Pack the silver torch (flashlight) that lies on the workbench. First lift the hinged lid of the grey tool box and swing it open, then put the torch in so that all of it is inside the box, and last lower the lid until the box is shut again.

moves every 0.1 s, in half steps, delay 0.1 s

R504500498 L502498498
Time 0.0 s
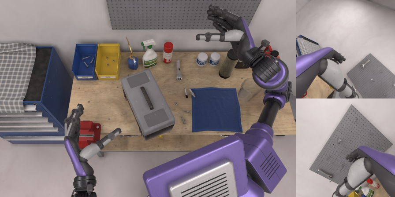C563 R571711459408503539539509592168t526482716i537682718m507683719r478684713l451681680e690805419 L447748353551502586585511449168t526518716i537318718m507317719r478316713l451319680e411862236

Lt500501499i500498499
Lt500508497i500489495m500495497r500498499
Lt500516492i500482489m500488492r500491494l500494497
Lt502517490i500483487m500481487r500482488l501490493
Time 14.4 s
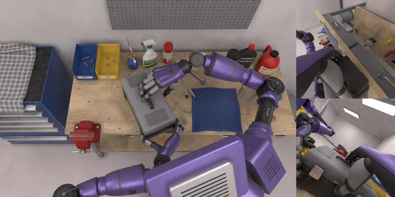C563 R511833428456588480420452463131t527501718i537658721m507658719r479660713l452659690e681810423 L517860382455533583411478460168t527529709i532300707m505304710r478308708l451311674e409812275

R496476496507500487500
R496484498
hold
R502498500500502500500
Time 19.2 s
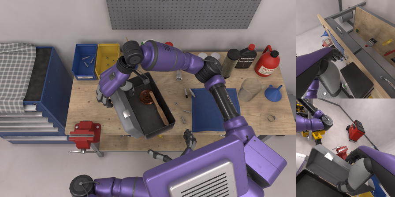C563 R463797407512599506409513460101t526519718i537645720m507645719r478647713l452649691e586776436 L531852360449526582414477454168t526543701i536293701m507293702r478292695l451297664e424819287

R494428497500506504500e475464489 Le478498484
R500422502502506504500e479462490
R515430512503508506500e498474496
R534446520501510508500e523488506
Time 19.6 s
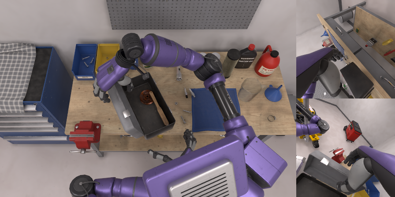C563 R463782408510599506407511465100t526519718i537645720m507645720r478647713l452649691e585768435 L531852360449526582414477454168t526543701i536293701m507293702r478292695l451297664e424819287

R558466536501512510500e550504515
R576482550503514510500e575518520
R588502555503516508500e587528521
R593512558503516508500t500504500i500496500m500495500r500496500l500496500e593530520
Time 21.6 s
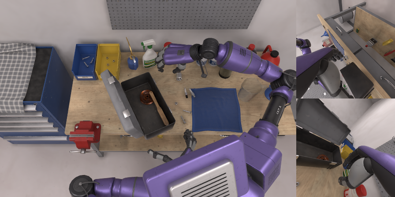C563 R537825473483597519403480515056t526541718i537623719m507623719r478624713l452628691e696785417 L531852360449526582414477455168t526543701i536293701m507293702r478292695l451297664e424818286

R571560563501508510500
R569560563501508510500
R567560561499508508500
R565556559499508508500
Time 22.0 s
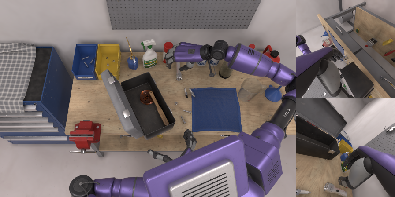C563 R549836485477595520405473519056t526541718i537623719m507623719r478624713l452628691e706780409 L531852360449526582414477455168t526543701i536293701m507293702r478292695l451297664e424818286

R554548550499506508500
R545536539499506506500
R529524527e484526520
R518514516500502500500e482530522
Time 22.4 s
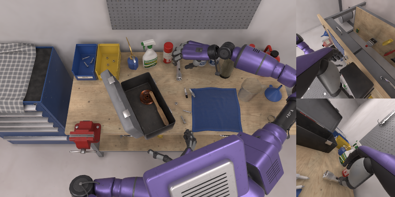C563 R560846496471594520408467523056t526541718i537623719m507623719r478624713l452628691e711776404 L531852360449526582414477454168t526543701i536293701m507293702r478292695l451297664e424818286

R509506505
R504498500
hold
hold
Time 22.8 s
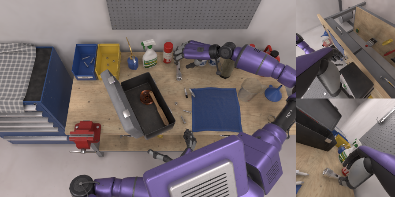C563 R561847497471594519408467523056t526541718i537623719m507623719r478624713l452628691e711777404 L531852360449526582414477454168t526543701i536293701m507293702r478292695l451297664e424819287

hold
hold
hold
R500498496
hold
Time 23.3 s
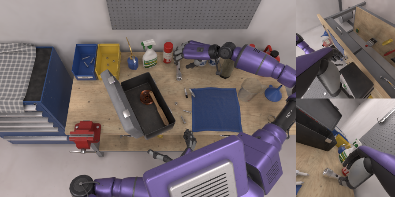C563 R561847497472594520408468523056t526541718i537623719m507623719r478624713l452628691e711777404 L531852360449526582414477454168t526543701i536293701m507293702r478292695l451297664e424819287

R502498498
hold
hold
R502504498496498500500
R500510500492498499500
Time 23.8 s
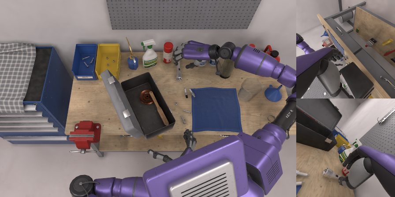C563 R561847497472594519408468523056t526541718i537623719m507623719r478624713l452628691e711777405 L531852360449526582414477454168t526543701i536293701m507293702r478292695l451297664e424819287

R496520502486500498500
R494528503481500496500
R492536503479500496500
R490540503479502496500
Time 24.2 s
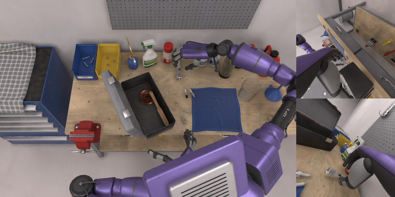C563 R559854497474596505407474526056t526541718i537623719m507623719r478624713l452628691e705782410 L531852360449526582414477454168t526543701i536293701m507293702r478292695l451297664e424819287

R490542503484502498500
R492540501492502497500
R494534499498502498500
R496526496t500505500i500496500m500496500r500495500l500496500
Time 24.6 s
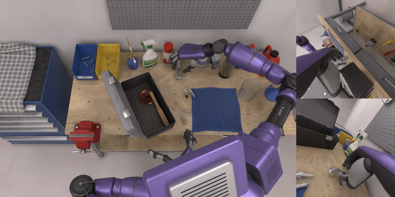C563 R557862497476597496407478529056t526541718i537623719m507623719r478624713l452628691e700787414 L531852360449526582414477454168t526543701i536293701m507293702r478292695l451297664e424819287

R498516496t500512500i500488500m500488500r500487500l500488500
R500510496t500512500i500488500m500488500r500487500l500488500
R500508498500500496500t500502500i500499500m500499500r500495500l500494500
R502510498497498490500t500505499i500498499m500499499r500498499l500495500
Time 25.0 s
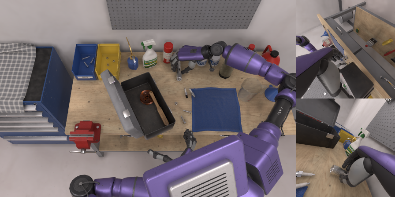C563 R556865497476597497407478530034t526552718i537612719m507612719r478613713l452616691e700788414 L531852360449526582414477454168t526543701i536293701m507293702r478292695l451297664e424819287

R500514498496498486500t500506498i500498499m500499499r500498499l500495500
R502516498496498484500r500499500l500498500
Rt500504499r501500500l500498500
Rr501500500
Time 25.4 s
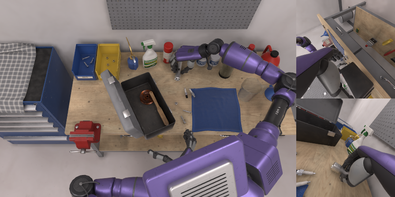C563 R557867496485599495405487528029t526556716i537610718m507612719r478613713l452612691e696790417 L531852360449526582414477454168t526543701i536293701m507293702r478292695l451297664e424819287

Rt500501500i500499500m500499500
Rt500502500i500498500
R502498498t500503500
R502494498t500504500i500497500m500499500
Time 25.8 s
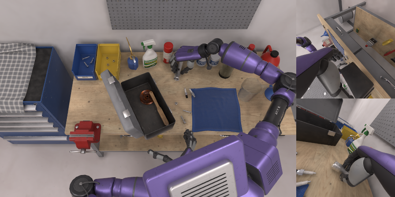C563 R557867496486599494405488529027t527557716i537610719m507611719r479613712l452611691e695791418 L531852360449526582414477454168t526543701i536293701m507293702r478292695l451297664e424819287

R502490498t500506499i500496499m500498500l500499500
R502484498t501507499i500495499m500497500l500498500
R502474498t501508498i500494499m500496499
R501462494t501509498m500496499l500498500
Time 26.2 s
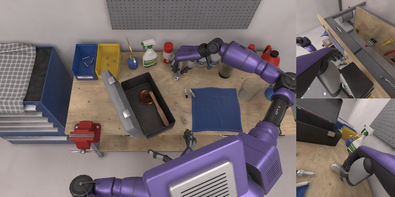C563 R557865496486599494405488529025t527558717i537609719m507610719r479613712l452610691e695790417 L531852360449526582414477454168t526543701i536293701m507293702r478292695l451297664e424819287

R498448486504498504500t501511497i499493498m500495499r500499500
R493432473511494505500t501512497i499493498l500498500
R489420459517492508500t501513497i499492498
R484414445521490512500t501514496i500492498m500495498r500499500
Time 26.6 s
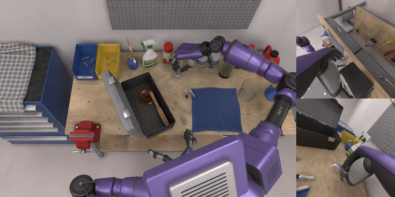C563 R555852492482598501405483524024t527559717i536608719m507609719r479612712l451608691e700786414 L531852360449526582414477454168t526543701i536293701m507293702r478292695l451297664e424819287

R481412434524486514500t501515496i500491498
R478412428526484515500t501516495i500490497m500494498l500499500
R476416426526484517500
R475422422522482516500t501518495i499489497m501493498r500499500
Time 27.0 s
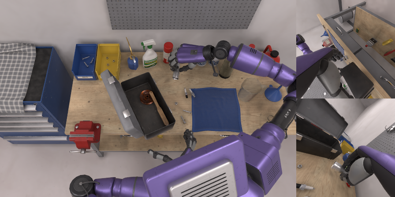C563 R549834478471594520406469510023t527559717i537608719m507609719r479612712l451607691e710777405 L531852360449526582414477454168t526543701i536293701m507293702r478292695l451297664e424819287

R473436418518480514500
R467452415511478513500t501520494i499488497r500498500e493516511
R462470412505476511500
R456482406501472510500t501522493i500487496m500493497r500498500
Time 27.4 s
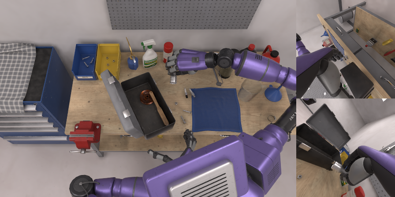C563 R541823461459587527409460492023t527559717i536608720m507609720r479610712l451606691e715774400 L531852360449526582414477454168t526543701i536293701m507293702r478292695l451297664e424819287

R453494403497472506500
R449498403492474503500t502523493i500486496m500492497r500498499
R450500407488476497500t502524492
R450500411485478492500
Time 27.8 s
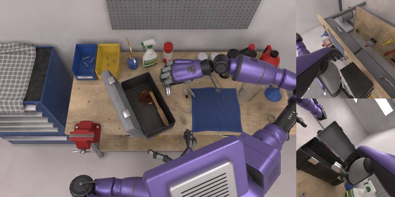C563 R531822440454587517412459476023t527559717i537608720m507608719r479609712l451606691e710777405 L531852360449526582414477454168t526543701i536293701m507293702r478292695l451297664e424819287

R448500413482480486500t501526491i499485495
R444498416480482480500
R445500420479484476500t501528491i499484495m500491497e371554593
R447500423479486476500
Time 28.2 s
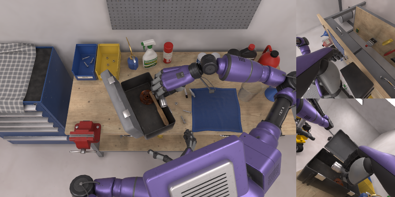C563 R520824421468595499410469470023t527559717i537608720m507608719r479609712l451606691e691787420 L531852360449526582414477454168t526543701i536293701m507293702r478292695l451297664e424819287

R452498429482488480500
R461498442486492483500
R471498459491494489500
R481498474493496495500
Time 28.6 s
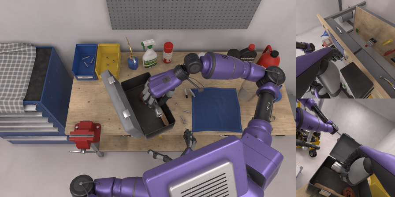C563 R512824408483598486408479466022t527559717i537608720m507608720r479609712l451606691e671791431 L531852360449526582414477454168t526543701i536293701m507293702r478292695l451297664e424819287

R490498483496498498500
hold
hold
hold
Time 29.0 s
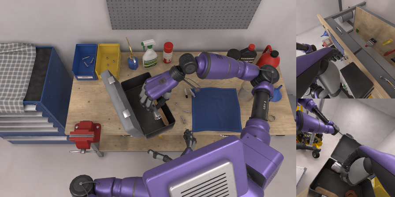C563 R511825406485598484408480465022t527559717i537608720m507608720r479609712l451606691e668792432 L531852360449526582414477454168t526543701i536293701m507293702r478292695l451297664e424819287

hold
R500506498
R496520496m501491496r500500501
R489544495
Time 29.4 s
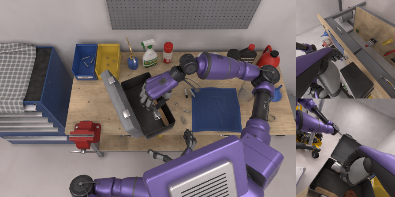C563 R510827406484597484408479466022t527559717i537608720m507608720r479609712l451606691e668793432 L531852360449526582414477454168t526543701i536293701m507293702r478292695l451297664e424819287

R483564494
R483580492i499484494r500497499e475530507
R487588493
R493590495500502502500
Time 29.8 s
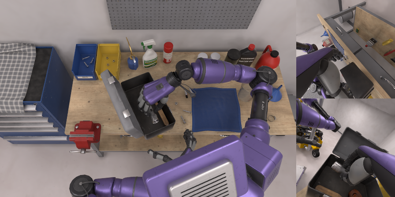C563 R507843405485598484408480465022t527559717i537608719m507608719r479609713l451606691e667798432 L531852360449526582414477454168t526543701i536293701m507293702r478292695l451297664e424819287

R498586496
R500574498
R502562498
R502546498
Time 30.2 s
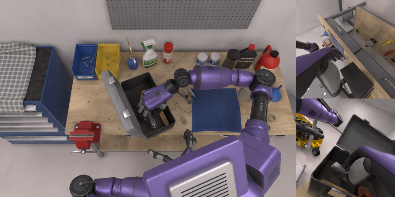C563 R506860405484597483408479466022t527559717i537608719m507608719r479609712l451606691e668803431 L531852360449526582414477454168t526543701i536293701m507293702r478292695l451297664e424819287

R502530498
R502514500
R502508498t500521493i499488496m500493497r500499500
Rt500507498i500496499m500498499
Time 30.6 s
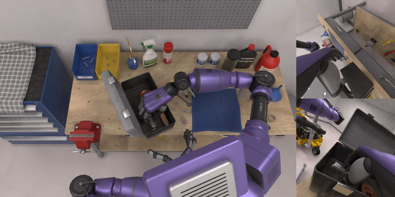C563 R506866405484597484408479466023t527559717i537608719m507608719r479609712l451606691e668805430 L531852360449526582414477454168t526543701i536293701m507293702r478292695l451297664e424819287

Rt500499500i500501500m500501500r500501500l500501500
R502498500t500498500i500502500m500502500r500502500l500503500
Rt500497500i500503500m500503500r500504500l500504500
Rt500496500i500504500m500504500r500505500l500505500
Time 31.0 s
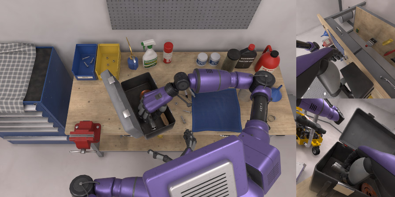C563 R506866405484597484408479466027t527557717i537611719m507611719r478611713l451609691e668805430 L531852360449526582414477454168t526543701i536293701m507293702r478292695l451297664e424819287

R502498498t499489500i500508500m500508500r500507500l500513500
Rt499487501i500505500m500506500
Rt499488501m500503500
Rt499490501
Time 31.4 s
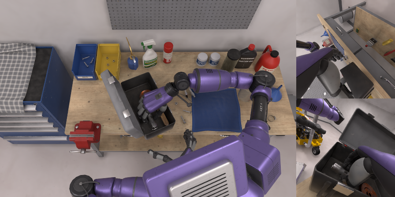C563 R506865405484597484408479466042t527549717i537617719m507617719r478617713l451621691e668805430 L531852360449526582414477454168t526543701i536293701m507293702r478292695l451297664e424819287

hold
R502494498e479500508
R502484498e479498508
R502464500t500498501
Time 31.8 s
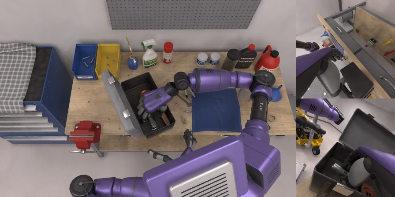C563 R506864404484597484408479466050t526541718i537617719m507617719r478618713l451622691e668803431 L531852360449526582414477454168t526543701i536293701m507293702r478292695l451297664e424819287

R502446500t500504500
R502428500t501506500
R502416498
R498406498
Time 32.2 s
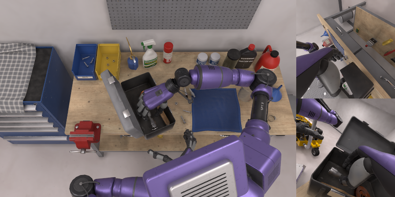C563 R506850405483597484408479466045t526546718i537617719m507617719r478618713l451622691e668800431 L531852360449526582414477454168t526543701i536293701m507293702r478292695l451297664e424819287

R494406499t500497500i500504500m500504500r500505500l501504500
R488402501500500498500t500488500i500513500m500513500r500513500l501513500e444482522
R483400506502500496500t500480500i500521500m500519500r500517500l500520500e432478526
R477394511505498493500t500482500m500517500r500517500l500516500e417474529
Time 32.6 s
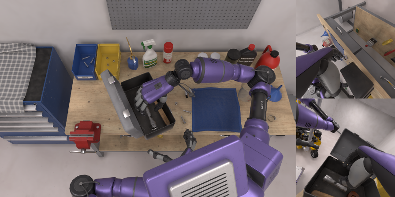C563 R504833405484597484408480467060t526539718i537625719m507625719r478626713l452630691e664796433 L531852360449526582414477454168t526543701i536293701m507293702r478292695l451297664e424819287

R473392511505498491500m500510500l500509500e403470531
R469390511507498491500i500503500e395462530
R469390513509498489500e390456526
R469386513511498489500e386446521
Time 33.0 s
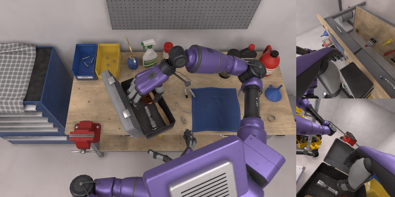C563 R498807409492599488407488464088t526524718i537639719m507639719r478640713l452643691e645785439 L531852360449526582414477454168t526543701i536293701m507293702r478292695l451297664e424819287

R469386511511498489500e387442514
R464394506511498489500e382436507 Le478498482
R456410501511498489500e379436501 Le476498483
R439428495513498489500
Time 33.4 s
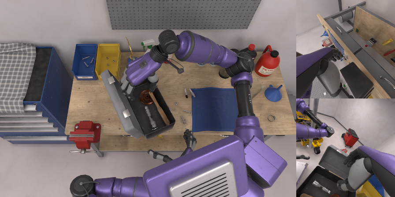C563 R491785412501600494407499462089t526524718i537639719m507639719r478640713l452643692e624771441 L531852360449525582414477454168t526543701i536293701m507293702r478292695l451297664e425819287

R426446486513498489500
R411466476513498489500
R402482469513496491500
R404496468511496493500e376466467
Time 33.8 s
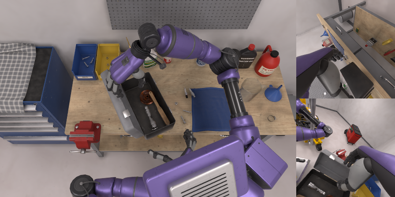C563 R476777409510599500409509461089t526524718i537639719m507639719r478640713l452643692e604761438 L531852360449525582414476454168t526543701i536293701m507293702r478292695l451297664e425819287

R412506471511498495500
R433520479510500499500
R456534485506500501500
R481552494504500504500
